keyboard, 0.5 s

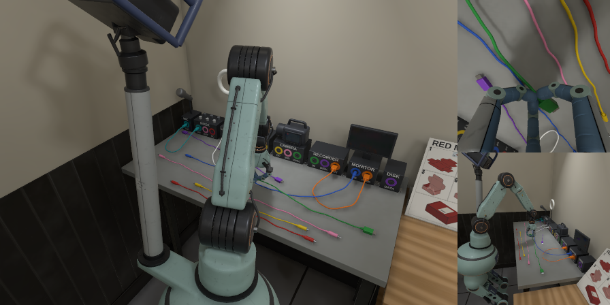R 81 735 925, -2 100 3, -99 -2 12, 1, tips 0 -2 130, 11 8 130, -9 4 130. Base. Camera 786, -2 54 84, 100 4 0

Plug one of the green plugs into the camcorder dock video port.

> r34 s1 x1
